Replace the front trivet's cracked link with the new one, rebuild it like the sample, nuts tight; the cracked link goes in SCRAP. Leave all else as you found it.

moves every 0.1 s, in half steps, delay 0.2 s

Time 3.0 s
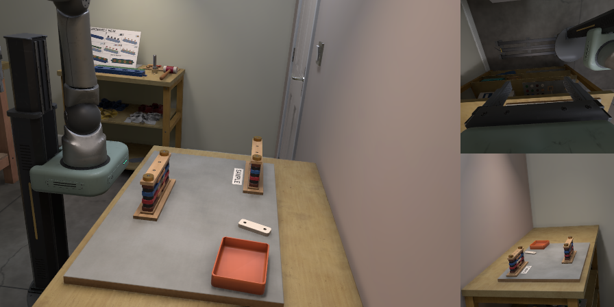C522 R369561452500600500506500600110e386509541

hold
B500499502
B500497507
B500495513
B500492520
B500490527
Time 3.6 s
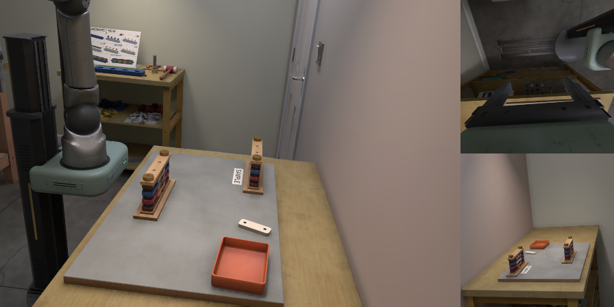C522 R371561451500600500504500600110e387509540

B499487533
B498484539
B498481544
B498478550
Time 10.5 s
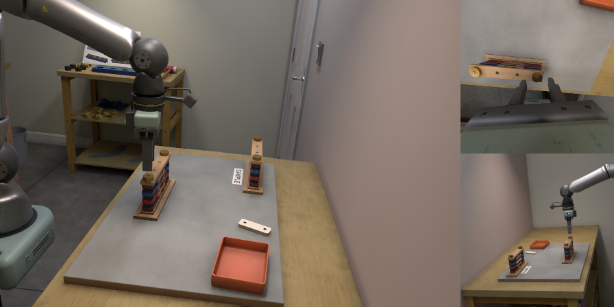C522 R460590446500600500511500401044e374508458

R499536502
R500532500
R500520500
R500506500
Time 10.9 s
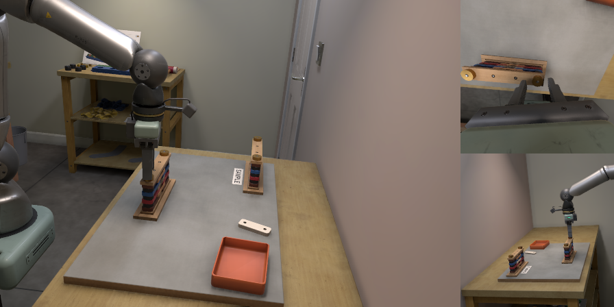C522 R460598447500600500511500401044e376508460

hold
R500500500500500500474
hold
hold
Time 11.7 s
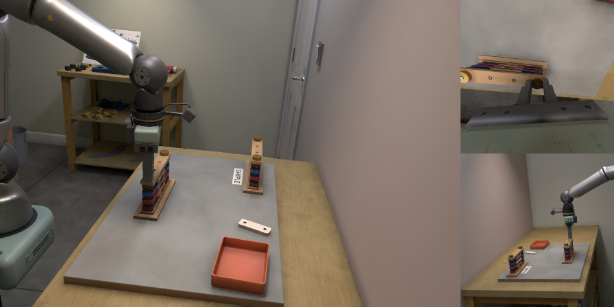C522 R460599446500600500514500401023e377508460

R500500500500396500500
R500500500500392500500
R500500500500392500500
R500500500500392500500
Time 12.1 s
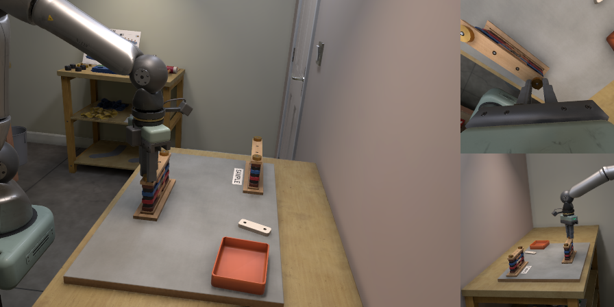C522 R460599446500600500577500436022e377508460

R500500500500390500500
R500500500500390500500
R500500500500392500500
R500500500500392500500
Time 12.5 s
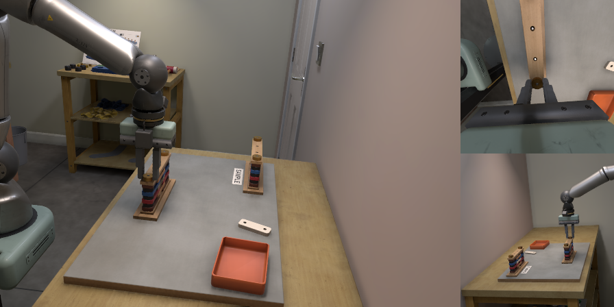C522 R460599446500600500599500515022e376508460

R500500500500392500500
R500500500500392500500
R500500500500392500500
R500500500500392500500
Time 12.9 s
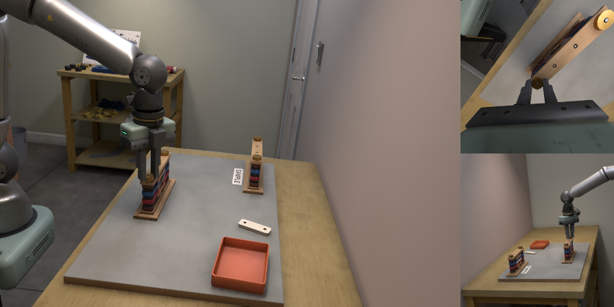C522 R460598446500600500556500583022e376508460

R500500500500392500500
R500500500500392500500
R500500500500392500500
R500500500500392500500
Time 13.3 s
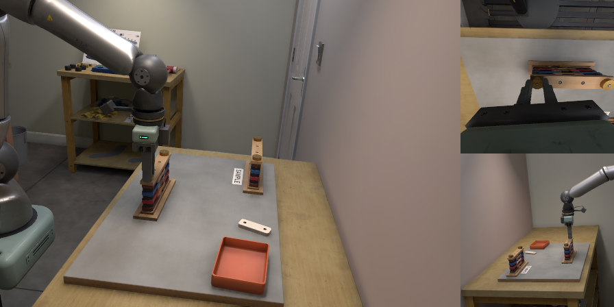C522 R460598447500600500476500597022e376508460

R498500499500390500500
R498500499500392500500
R500500500500392500500
R500500500500392500500
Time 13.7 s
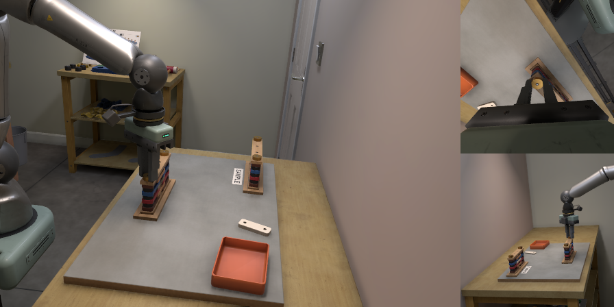C522 R460598446500600500412500547022e376508459

R500500500500392500500
R500500500500390500500
R500500500500392500500
R500500500500392500500
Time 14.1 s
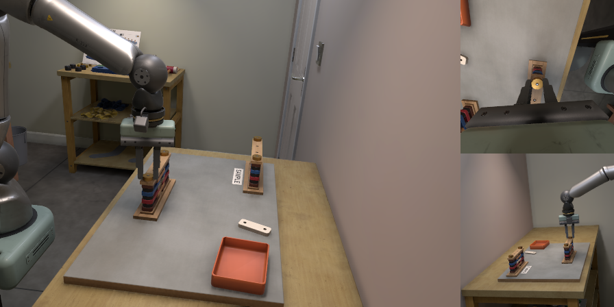C522 R460598446500600500406500466022e376508459

R500500500500392500500
R500500500500400500500
R500500500500438500500
hold
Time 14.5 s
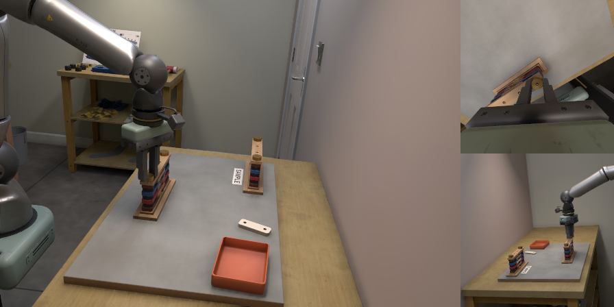C522 R460598446500600500459500409022e376508459

hold
R500500500500500500500
R500500500500500500510
R500500500500500500508
hold
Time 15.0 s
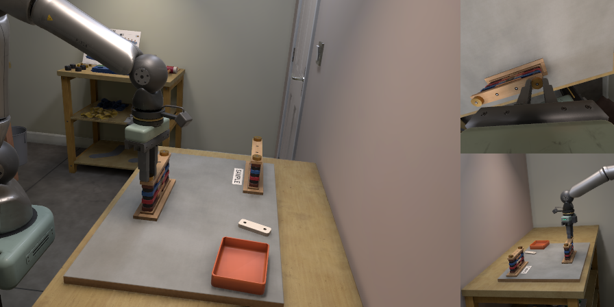C522 R460598446500600500468500405022e376508459

hold
R502500501500508500500
R502500501500546500500
R500500500500586500500
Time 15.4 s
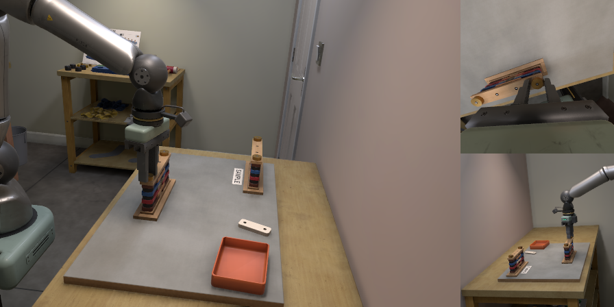C522 R460598446500600500467500405030e376508459

R498500499500604500500
R500500500500608500500
R500500500500610500500
R500500500500610500500
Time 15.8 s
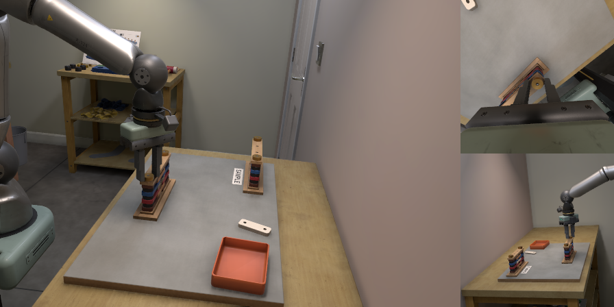C522 R460598446500600500417500444030e376508459

R500500500500608500500
R500500500500608500500
R500500500500608500500
R500500500500608500500
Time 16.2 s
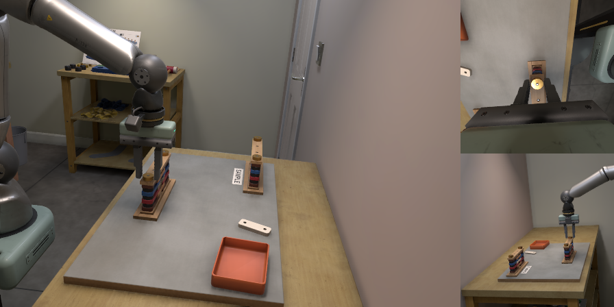C522 R460598446500600500403500525030e376508459

R500500500500608500500
R500500500500608500500
R500500500500608500500
R500500500500608500500
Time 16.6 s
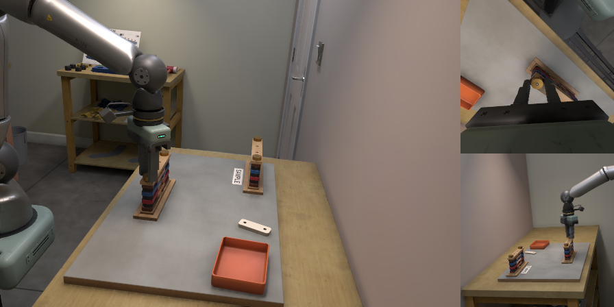C522 R460598446500600500453500588030e376508459

R500500500500608500500
R500500500500610500500
R500500500500608500500
R500500500500608500500
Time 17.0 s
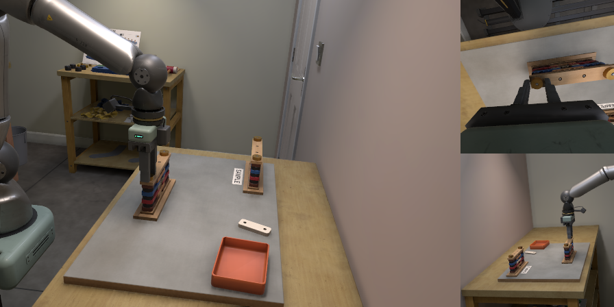C522 R460598447500600500534500594030e376508460

R500500500501608498500
R500500500501608498500
R500500500502608501500
R500500500502608501500
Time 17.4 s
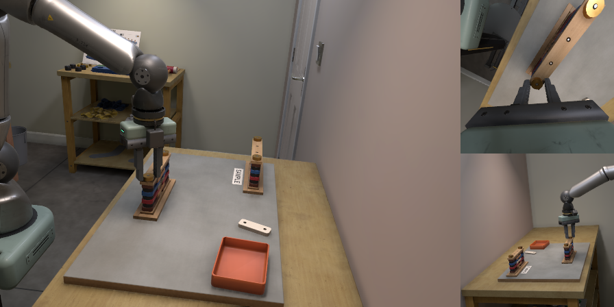C522 R460598446500600500593500538030e376508460

R500500500500608500500
R500500500500608500500
R500500500500608500500
R500500500500608500500
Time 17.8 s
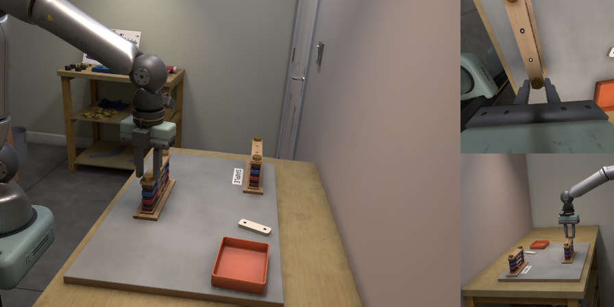C522 R460598446500600500590500457030e377508460

R500500500500608500500
R500500500500600500500
R500500500500562500500
R500500500500522500500
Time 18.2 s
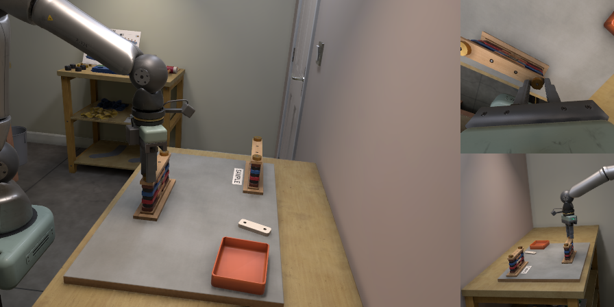C522 R460598446500600500529500404030e376508460

hold
R500500500500500500491
hold
hold
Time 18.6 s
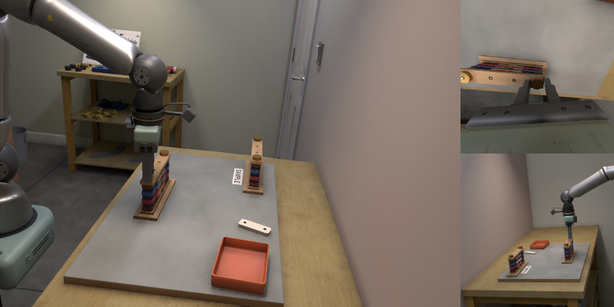C522 R460598446500600500511500401030e376508460

hold
R500500500498492499500
R500500500498452499497
R500500500500412500500
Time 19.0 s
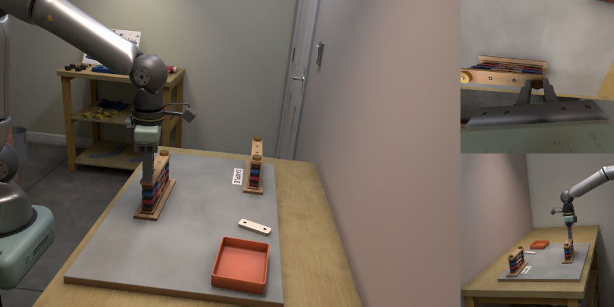C522 R460598446500600500511500401024e376508460

R500500500500396500497
R500500500500392500497
R500500500500392500497
R500500500500392500497
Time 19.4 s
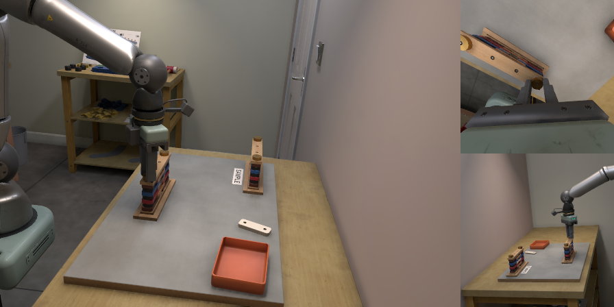C522 R460598446500600500570500428024e376508460

R500500500500392500497
R500500500500392500497
R500500500500390500497
R500500500500390500497
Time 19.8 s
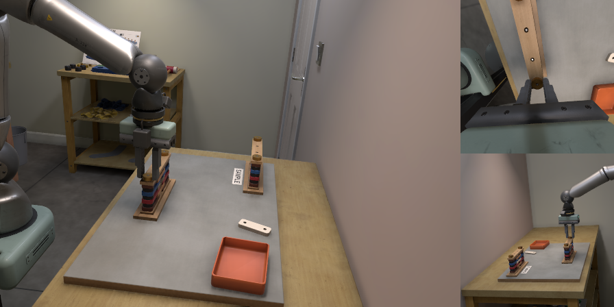C522 R460598446500600500600500504024e376508460

R500500500500392500497
R500500500500392500497
R500500500498392499500
R500500500498392499497
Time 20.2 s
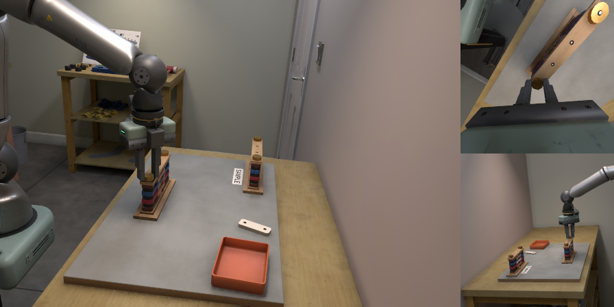C522 R460598446500600500564500577024e376508460

R500500500500392500500
R500500500499392502500
R500500500500390500500
R502500501500390500500
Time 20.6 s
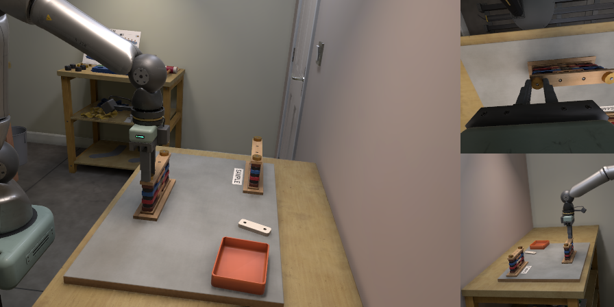C522 R460598446500600500486500599024e376508459

R500500500500392500500
R500500500500392500500
R500500500500392500497
R500500500500392500497
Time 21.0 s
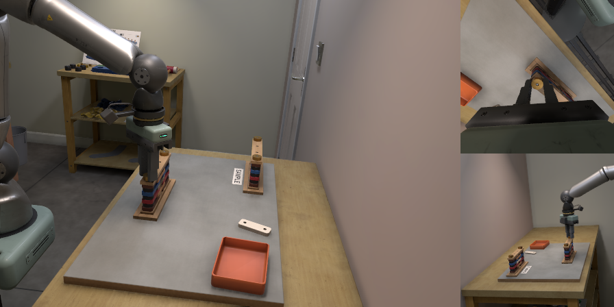C522 R460598446500600500417500556024e376508459

R500500500500392500497
R500500500500392500500
R500500500500392500497
R500500500500392500497
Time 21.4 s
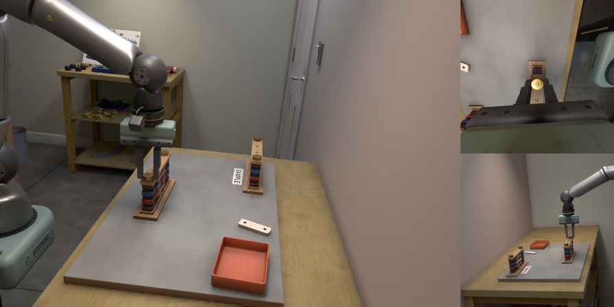C522 R460598446500600500403500476024e376508460

R500500500500392500497
R500500500500400500497
R500500500500438500500
R500500500500478500497
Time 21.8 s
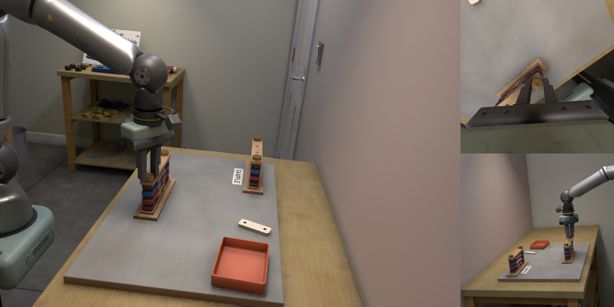C522 R460598446500600500452500413024e376508460

R500500500500496500497
R500500500500500500497
R500500500500502500506
hold
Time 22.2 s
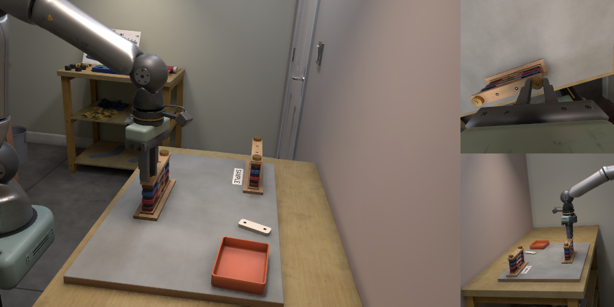C522 R460598446500600500469500405024e377508460

hold
hold
R500500500500506500500
R500500500500546500500
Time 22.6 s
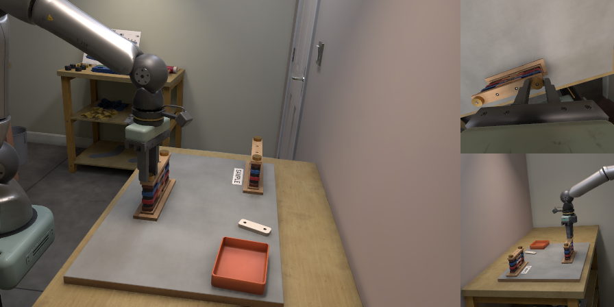C522 R460598446500600500468500405030e377508460

R500500500500588500500
R500500500500604500500
R500500500500608500500
R500500500500608500500
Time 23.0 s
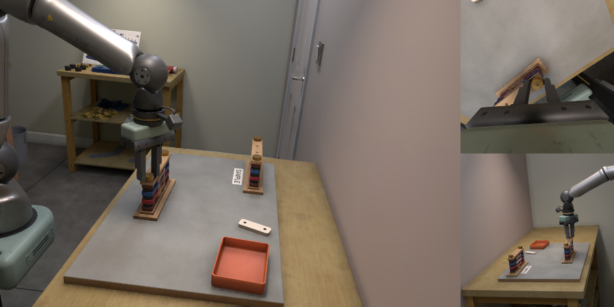C522 R460598446500600500423500436030e376508460

R500500500500608500500
R500500500500608500500
R500500500500608500500
R500500500500608500500
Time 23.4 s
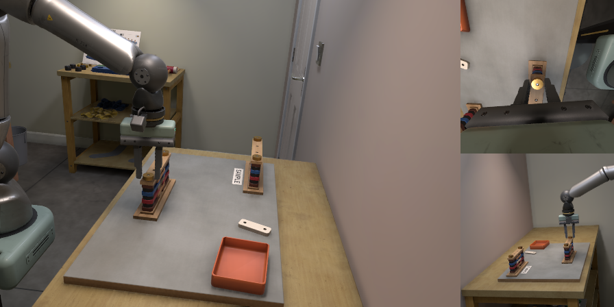C522 R460598446500600500401500514030e376508460

R500500500500608500500
R500500500500608500500
R500500500500610500500
R500500500500608500500
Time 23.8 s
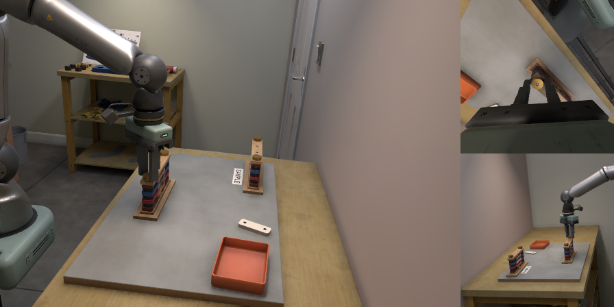C522 R460598446500600500444500583030e376508460

R500500500500608500500
R500500500500608500500
R500500500500608500500
R500500500500608500500
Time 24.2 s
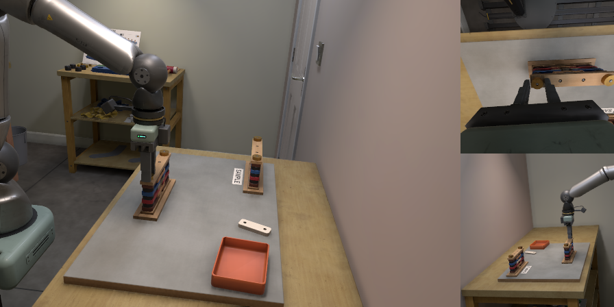C522 R460598446500600500524500597030e376508460

R500500500500610500500
R500500500500610500500
R500500500501608498500
R500500500501608498500
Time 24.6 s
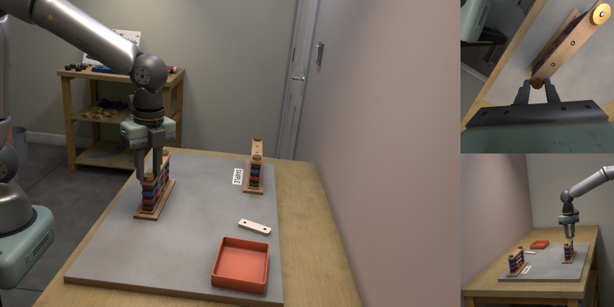C522 R460598446500600499588500547030e377508460

R498500499500608500500
R500500500500608500500
R500500500500608500500
R500500500500608500500
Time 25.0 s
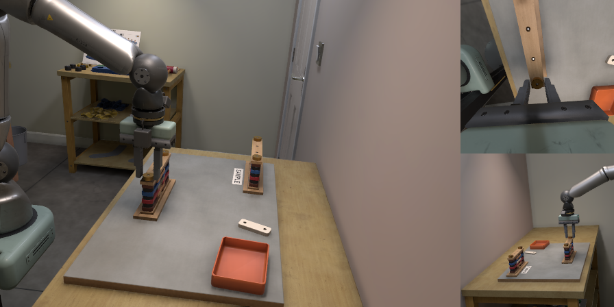C522 R460598446500600500594500466030e376508460

R500500500501608498500
R500500500501608498500
R500500500500600500500
R502500501500562500500
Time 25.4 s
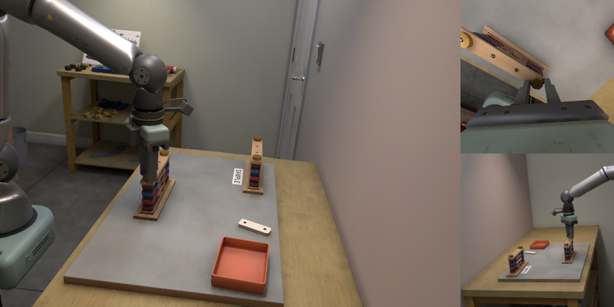C522 R460598446500600500538500407030e376508460

R500500500500522500500
hold
R500500500500498500491
hold
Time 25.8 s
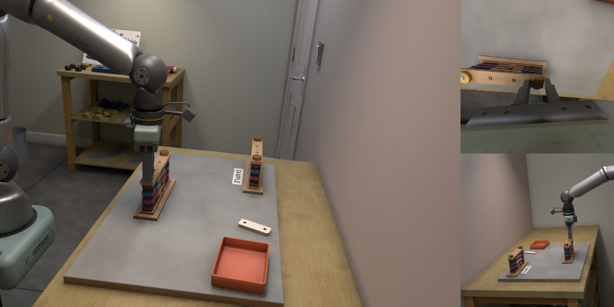C522 R460598446500600500511500401030e376508460

R500500500500492500500
R500500500500454500500
R500500500500412500500
R500500500500396500500
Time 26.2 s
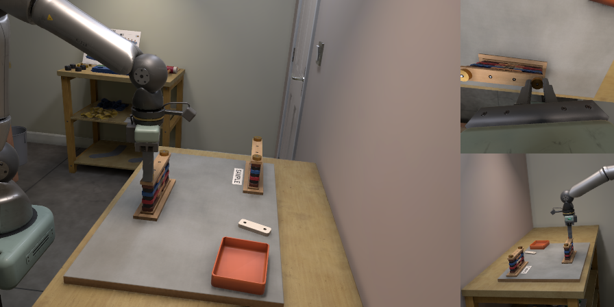C522 R460598446500600500526500404023e376508460

R500500500500392500500
R500500500500392500500
R500500500500392500500
R500500500500392500500
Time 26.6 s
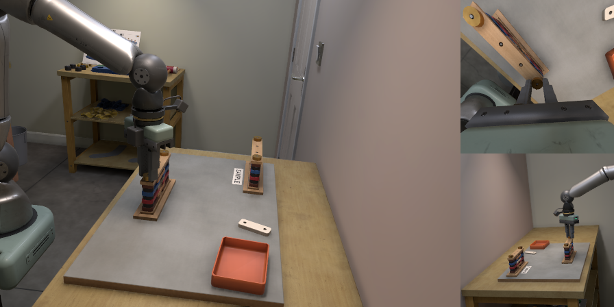C522 R460598446500600500588500453023e376508460

R500500500500392500500
R500500500500392500500
R500500500500390500500
R500500500500390500500
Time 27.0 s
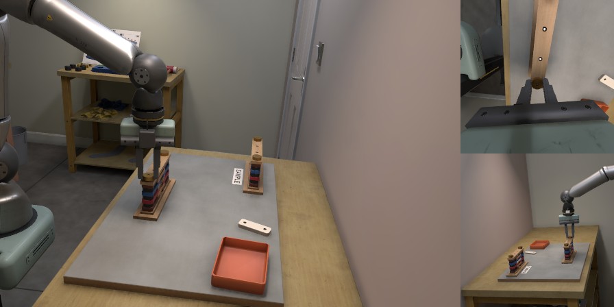C522 R460598446500600500594500534023e376508460

R500500500500392500500
R500500500500392500500
R500500500500392500500
R500500500500392500500
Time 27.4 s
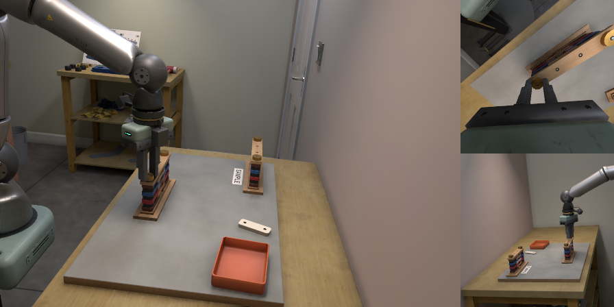C522 R460598446500600500537500593023e376508460

R500500500500392500500
R500500500500392500500
R500500500500392500500
R500500500500390500500
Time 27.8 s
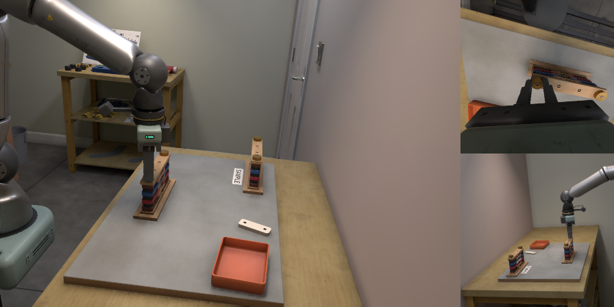C522 R460598446500600500457500590023e376508460

R500500500500390500500
R500500500500392500500
R500500500500392500500
R500500500500392500500
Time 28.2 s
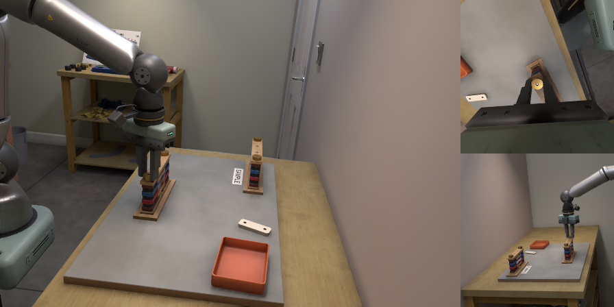C522 R460598446500600500404500528023e377508460

R500500500500392500500
R500500500500392500500
R500500500500392500500
R500500500500390500500
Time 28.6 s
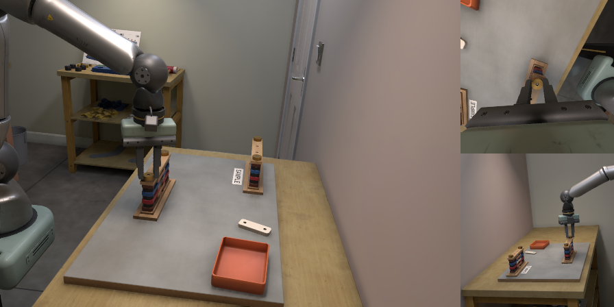C522 R460598446500600500415500448023e376508460

R500500500500400500500
R500500500500438500500
R500500500500478500500
hold
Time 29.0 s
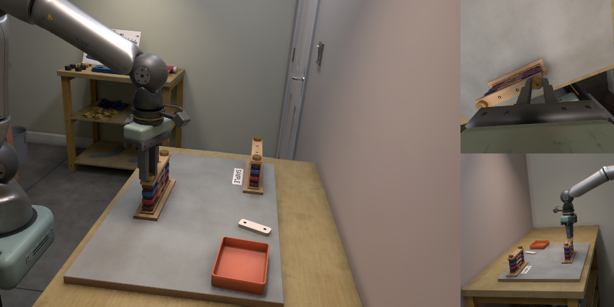C522 R460598446500600500467500406023e376508459

hold
R500500500500502500508
hold
R500500500500508500500
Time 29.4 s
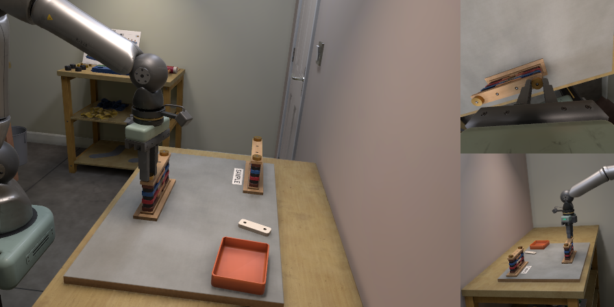C522 R460598446500600500468500405031e376508459

R500500500500546500500
R500500500500586500500
R500500500500604500500
R500500500500608500500
